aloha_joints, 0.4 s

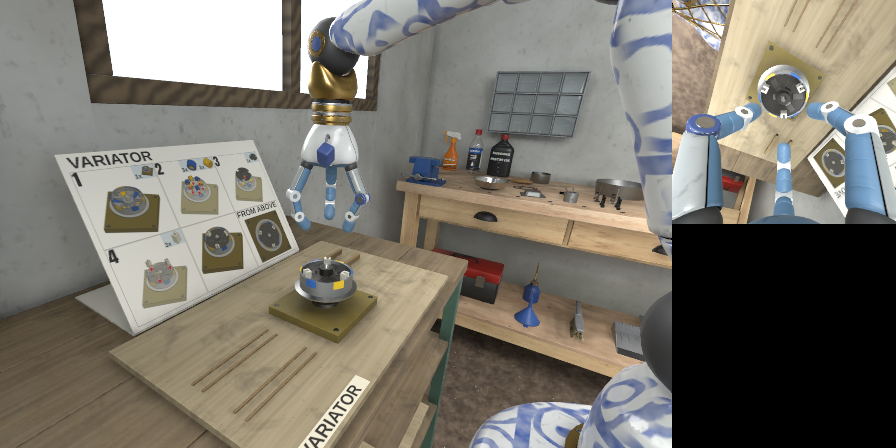R joints 6 17 -5 90 2 73 -10, 506 -80 181, 0 0 -100, 100 -2 0, 59, tips 0 -38 147, 33 19 147, -33 19 146. Torso joints 482. Base. Camera 218 374 356, 49 -81 -32, -85 -53 5
[0.110, 0.299, -0.085, 1.572, 0.027, 1.273, -0.178, 0.42, 0.000, -0.038, 0.147, 0.033, 0.019, 0.147, -0.033, 0.019, 0.146, 0.482, 0.000, 0.000, 0.000]

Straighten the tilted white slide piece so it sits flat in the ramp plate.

done
